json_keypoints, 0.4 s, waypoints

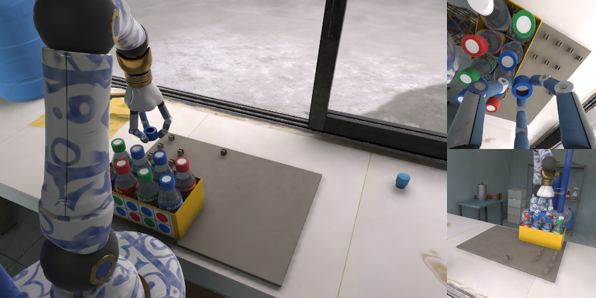R 384 253 215, 1 0 -100, 98 20 1, 31, tips 0 -23 146, 22 13 146, -19 11 146. Base. Camera -18 -388 748, 56 54 -63, 67 -74 -3
{"arm": {"points": [382.3, 253.1, 334.9, 358.8, 248.3, 214.6, 408.6, 258.6, 215.2], "thumb": [0.0, -22.6, 146.5], "index": [21.8, 12.8, 146.4], "middle": [-19.5, 11.3, 146.5]}, "base": [0.0, 0.0, 0.000]}

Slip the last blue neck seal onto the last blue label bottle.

{"arm": {"points": [278.6, 298.8, 363.9, 261.4, 294.2, 243.9, 296.0, 303.8, 243.9], "thumb": [0.0, -15.0, 143.4], "index": [11.5, 6.6, 142.1], "middle": [-8.4, 4.9, 141.6]}, "base": [0.0, 0.1, 0.000]}
